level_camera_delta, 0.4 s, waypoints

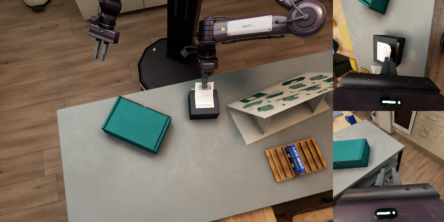R -278 931 556, -31 62 -72, -92 0 39, 18. L 156 959 442, 2 81 -58, -4 59 81, 0. Base. Camera 1075, 0 95 32, 100 0 0

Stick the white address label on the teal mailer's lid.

R500500502500500500500 L490450480500500500499 B500500500
